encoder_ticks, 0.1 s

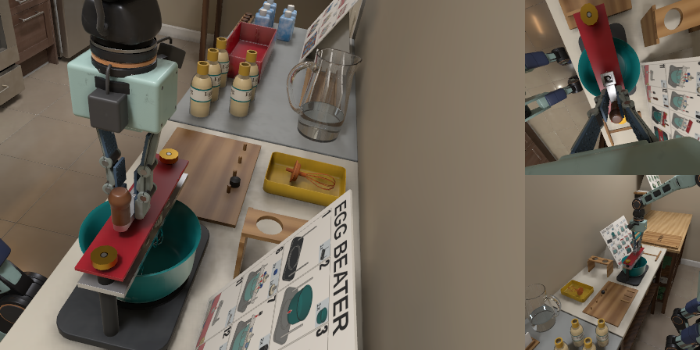R joints -3 20 -12 101 4 59 81, 499 -54 1011, 0 -1 -100, 100 -3 0, 17. Torso joints 342. Base. Camera 672 -449 1380, -3 81 -59, 98 15 15
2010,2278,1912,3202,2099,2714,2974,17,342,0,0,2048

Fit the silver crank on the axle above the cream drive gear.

2010,2280,1912,3205,2100,2709,2973,0,342,0,0,2048
